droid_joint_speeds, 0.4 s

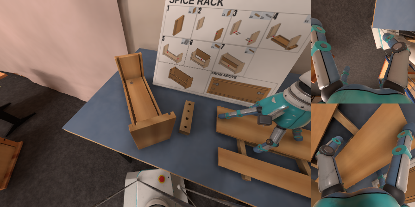R joints 58 71 -104 130 51 -57 110, 257 -309 20, -1 1 -100, 90 -44 -1, 114, tips 0 -63 123, 94 0 110, 0 64 123, -96 0 108. L joints 81 93 -93 140 -94 68 -1, 299 337 206, 2 0 -100, 42 -91 1, 112, tips 0 63 123, 96 0 109, 0 -63 124, -95 0 109. Torso joints 521. Base. Head -5 52. Camera 151 -7 308, 61 -5 -79, -9 -100 0

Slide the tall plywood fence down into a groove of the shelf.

[0.00, 0.00, 0.00, 0.00, 0.00, 0.00, 0.00, 0.22, 0.000, 0.009, 0.000, -0.003, 0.000, 0.002, 0.000, -0.019, 0.000, 0.000, 0.000, 0.000, 0.00, 0.00, 0.00, 0.00, 0.00, 0.00, 0.00, 0.11, 0.000, 0.000, 0.000, 0.000, 0.000, 0.000, 0.000, 0.000, 0.000, 0.000, 0.000, 0.000, 0.000, 0.000, 0.000, 0.000, 0.00, 0.00]
